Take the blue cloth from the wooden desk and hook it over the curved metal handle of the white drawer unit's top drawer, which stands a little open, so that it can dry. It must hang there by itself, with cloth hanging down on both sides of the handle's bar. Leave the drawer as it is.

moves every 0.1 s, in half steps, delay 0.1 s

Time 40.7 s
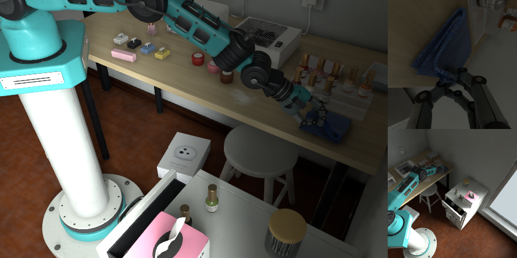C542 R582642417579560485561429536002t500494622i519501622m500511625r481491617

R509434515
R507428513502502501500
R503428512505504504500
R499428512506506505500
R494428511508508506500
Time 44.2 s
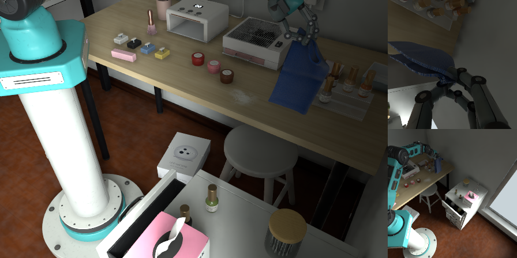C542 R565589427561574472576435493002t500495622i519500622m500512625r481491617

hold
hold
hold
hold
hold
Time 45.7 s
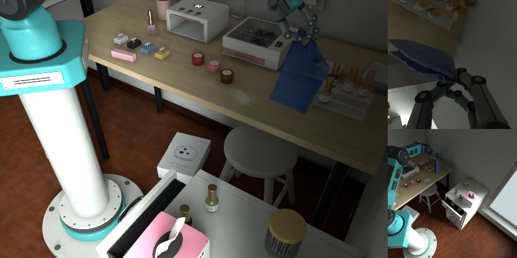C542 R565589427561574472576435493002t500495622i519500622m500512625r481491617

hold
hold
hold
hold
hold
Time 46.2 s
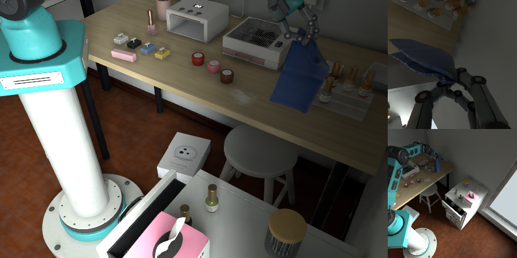C542 R565589427561574472576435493002t500495622i519500622m500512625r481491617

hold
hold
hold
hold
hold
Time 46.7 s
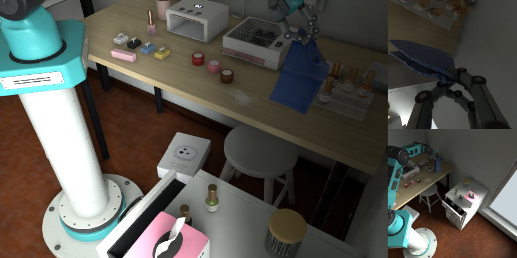C542 R565589427561574472576435493002t500495622i519500622m500512625r481491617

hold
hold
hold
hold
hold
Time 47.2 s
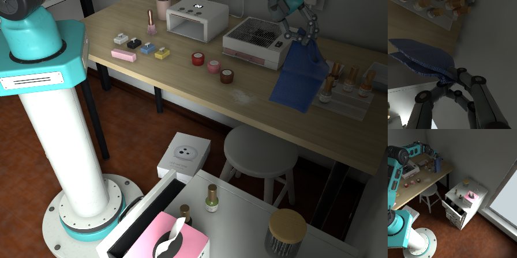C542 R565589427561574472576435493002t500495622i519500622m500512625r481491617

hold
hold
hold
hold
hold
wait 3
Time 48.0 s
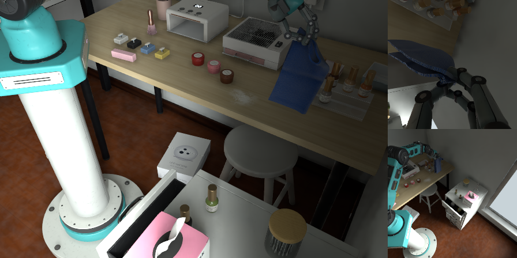C542 R565589427561574472576435493002t500495622i519500622m500512625r481491617

hold
hold
hold
hold
hold
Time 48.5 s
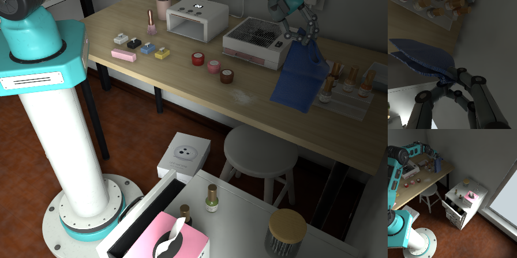C542 R565589427561574472576435493002t500495622i519500622m500512625r481491617

hold
hold
hold
hold
hold
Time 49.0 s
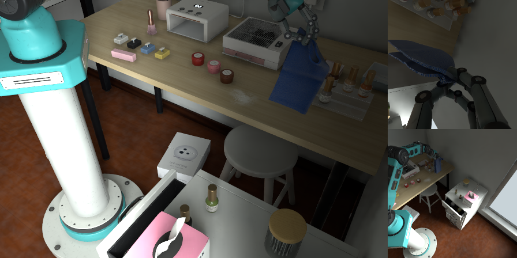C542 R565589427561574472576435493002t500495622i519500622m500512625r481491617

hold
hold
hold
hold
hold
hold
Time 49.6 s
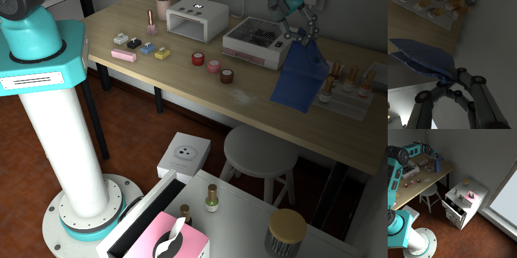C542 R565589427561574472576435493002t500495622i519500622m500512625r481491617

hold
hold
hold
hold
hold
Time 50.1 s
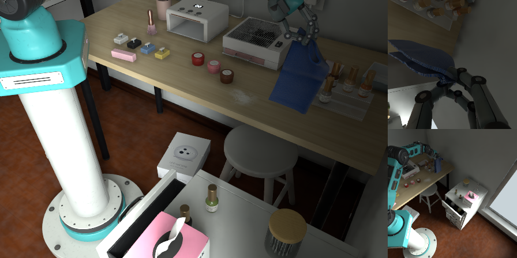C542 R565589427561574472576435493002t500495622i519500622m500512625r481491617

hold
hold
hold
hold
hold
hold
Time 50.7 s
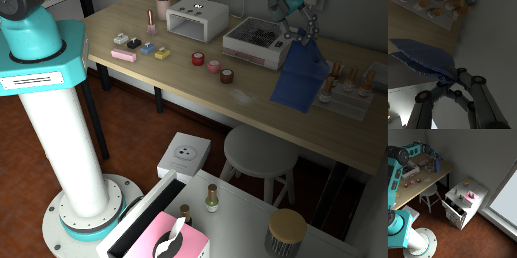C542 R565589427561574472576435493002t500495622i519500622m500512625r481491617

hold
hold
hold
hold
hold
hold
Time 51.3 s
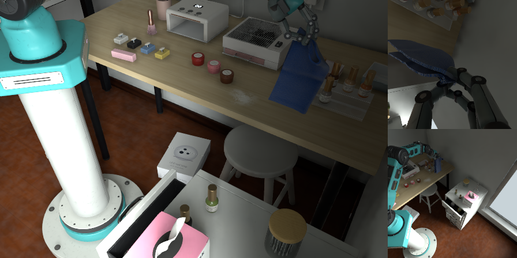C542 R565589427561574472576435493002t500495622i519500622m500512625r481491617

hold
hold
hold
hold
hold
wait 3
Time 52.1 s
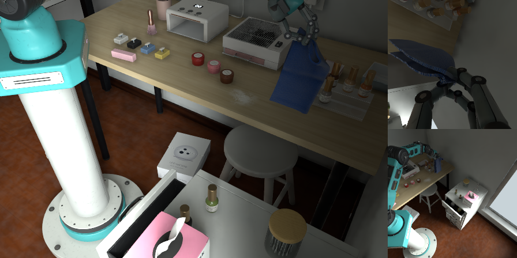C542 R565589427561574472576435493002t500495622i519500622m500512625r481491617

hold
hold
hold
hold
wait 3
R476502491500508500500
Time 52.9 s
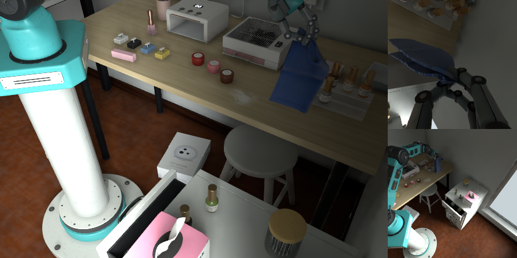C542 R565589427561574472576435493002t500495622i519500622m500512625r481491617

R450504483502520501500
R429506480502528504500
R419510477502532504500
R411510473500534503500
R410510472500534503500
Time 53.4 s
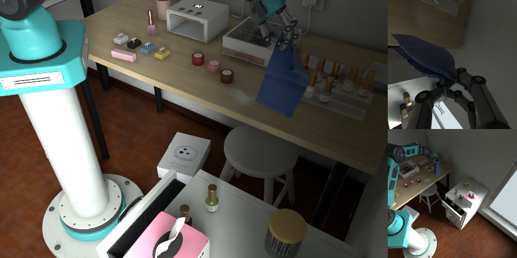C542 R553591424554575463575437480002t500495622i519499621m500512625r481491617

R410510472502536504500
R410512472503536502500
R410512472503536502500
R411514471503536502500
R411518471500536503500
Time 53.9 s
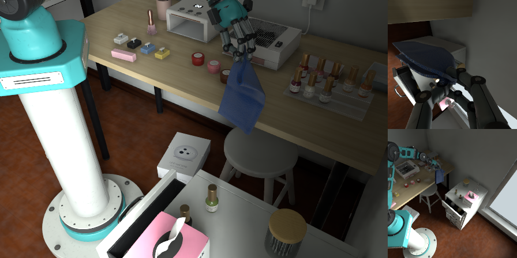C542 R525594415536578448563439453002t500495622i519498621m500512625r481491617

R410520472500536503500
R410522472500536500500
R411524471500536500500
R413526472499536502500
R411528473499536502500
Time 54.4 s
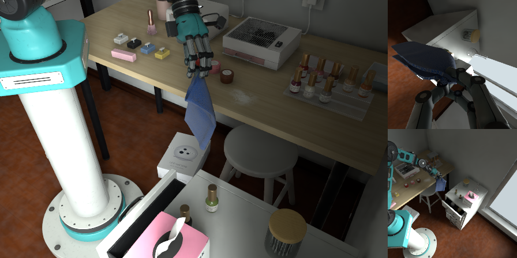C542 R500600407516578440544440433002t500496622i519498621m500512625r481491617

R410530472499534502500
R411530471497534500500
R412532469497536500500
R414532468499536502500
R417534463499534502500
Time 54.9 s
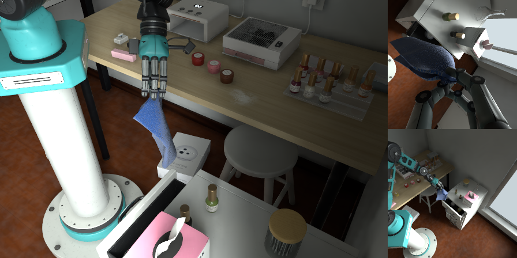C542 R474608399495577436519438424001t500496621i519497620m500512625r481491617

R422540457497534500500
R430544450497534500500
R438546443497532500500
R450548440496530502500
R463548440496528502500
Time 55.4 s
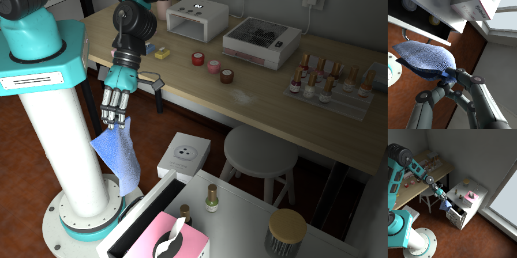C542 R453620387474576440494437423001t500496621i519496620m500512625r481491617

R485542448499524502500
R502532458500520500500
R506516477
hold
hold
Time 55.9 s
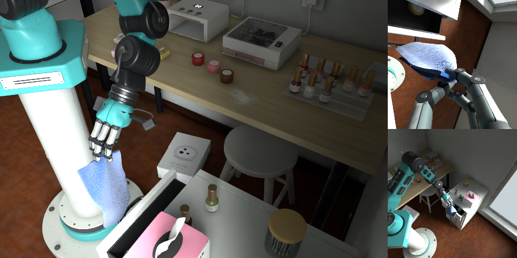C542 R448630374462574445480436426001t500496621i519496620m500512625r481491617

hold
hold
hold
hold
hold
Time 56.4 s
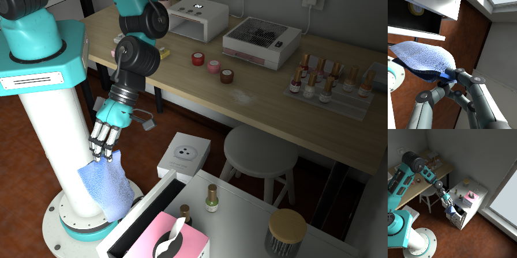C542 R448630374462574445480435426001t500496621i519496620m500512625r481491617

hold
hold
hold
hold
hold
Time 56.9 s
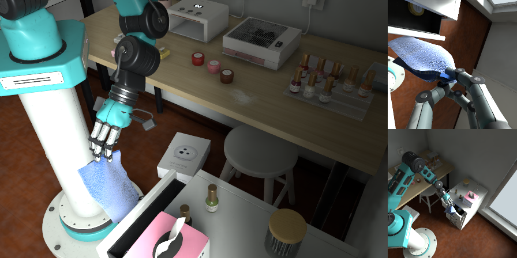C542 R448630374462574445480435426001t500496621i519496620m500512625r481491617

hold
hold
hold
hold
hold
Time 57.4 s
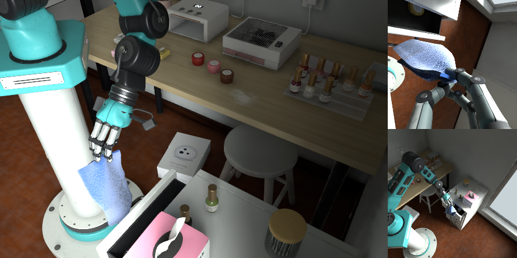C542 R448630374462574445480435426001t500496621i519496620m500512625r481491617

hold
hold
hold
hold
hold
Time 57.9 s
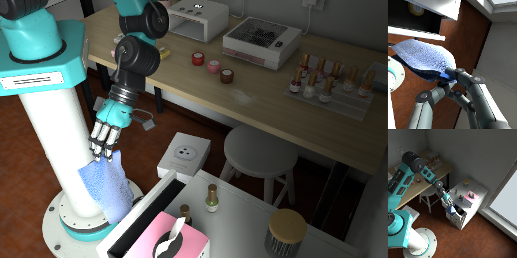C542 R448630374462574445480435426001t500496621i519496620m500512625r481491617

hold
hold
R500500500500502500500
hold
hold
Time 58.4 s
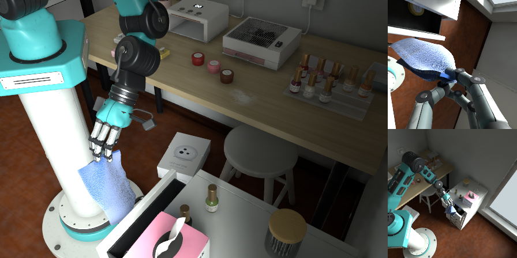C542 R448630374462574445480435426001t500496621i519496620m500512625r481491617

hold
hold
hold
hold
hold
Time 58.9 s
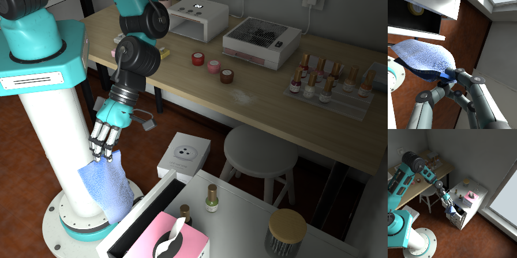C542 R448630374461574445479435426001t500496621i519496620m500512625r481491617

hold
R522506492
R541512484
R546516480
R545518482499498502500
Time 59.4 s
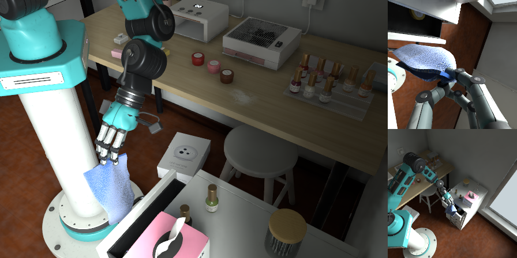C542 R452631373461574446479436426001t500496621i519496620m500512625r481491617

R538526487
R529536495
R523536513500496500500
R521530532501492498500
R519522540500490497500
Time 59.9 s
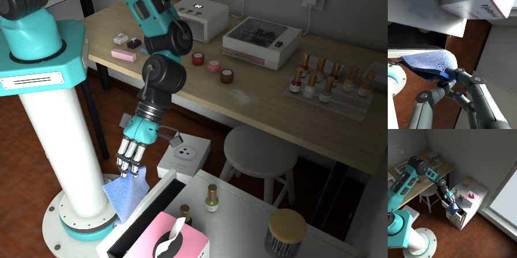C542 R462639371462574445482435426001t500496621i519496620m500512625r481491617

R518516545500488500500
R517514549500488500500
R516514548500486500500
R516514548500482500500
R512516550500480500500
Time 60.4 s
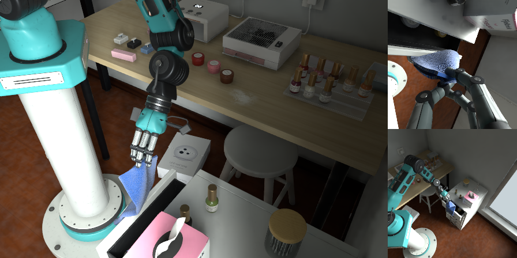C542 R468644383469574440490435425001t500496621i519496620m500512625r481491617

R510516549502480501500
R508514545502480501500
R496506530500482500500
R482498514500484500500
R471490492
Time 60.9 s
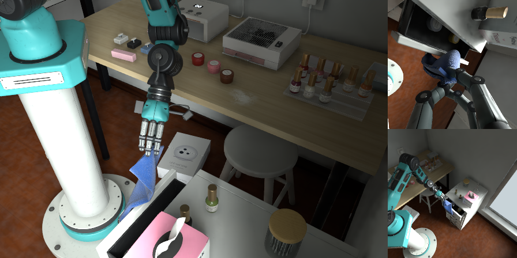C542 R470647395479574436503435424001t500496621i519497620m500512625r481491617

R466484476
R462484467
R460490466500502500500
R462498467500506500500
R462508470500506500500
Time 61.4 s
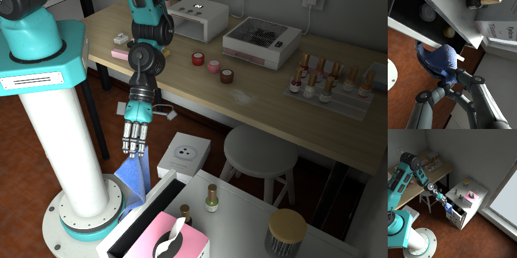C542 R460644389483574435507435424001t500496621i519497620m500512625r481491617

R467524477500504500500
R477538484500504500500
R487548490
R495552496
R500550500
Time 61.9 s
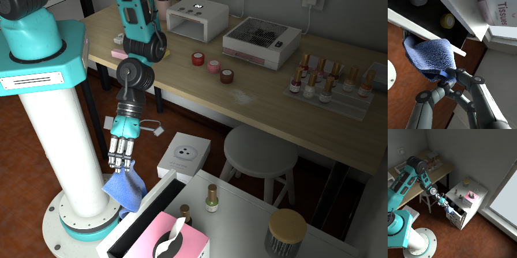C542 R453650384480574436503435424001t500496621i519497620m500512625r481491617

R504544501
R503528500
hold
hold
hold
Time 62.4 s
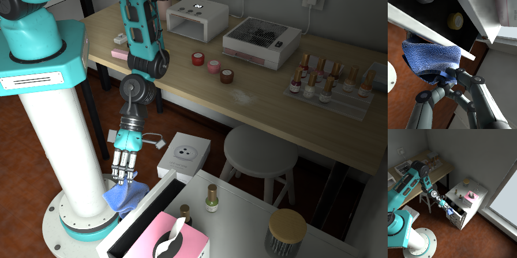C542 R453661383480574436503435424001t500496621i519497620m500512625r481491617

hold
R514490511500496500500
R528480522
R535476527500496500500
R535476527500494500500
R533478529500492500500
